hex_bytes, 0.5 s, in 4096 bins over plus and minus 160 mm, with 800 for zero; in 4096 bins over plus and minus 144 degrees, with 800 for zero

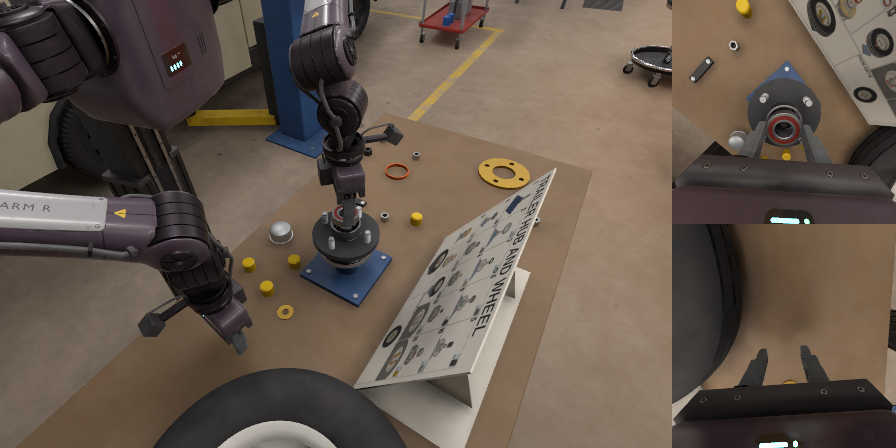R -204 592 321, 0 100 0, -74 0 68, 46. L 0 484 520, 0 100 0, 19 0 -98, 50. Base. Camera 664, -3 71 71, 100 4 0

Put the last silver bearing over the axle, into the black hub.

8008008008008008009427FD7FC8BB800800800A5A800800800
